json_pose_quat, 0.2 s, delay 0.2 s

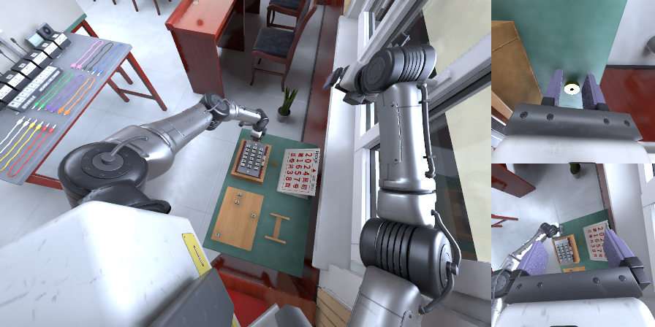R 633 206 517, 35 45 -82, 57 -80 -19, 94. L 532 446 18, 0 0 -100, 85 53 0, 35. Base. Head 57 68. Camera 191 48 875, 20 31 -93, 84 -54 0
{"right": {"position": [0.633, 0.206, 0.517], "rotation": [0.176, -0.916, -0.267, -0.240], "gripper": 0.094}, "left": {"position": [0.532, 0.446, 0.018], "rotation": [0.000, 0.485, 0.874, -0.002], "gripper": 0.035}, "base": [0.000, 0.000, 0.000], "head": [0.998, 1.188]}

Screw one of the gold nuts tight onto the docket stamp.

{"right": {"position": [0.633, 0.206, 0.518]}, "left": {"position": [0.532, 0.446, 0.019], "gripper": 0.009}}
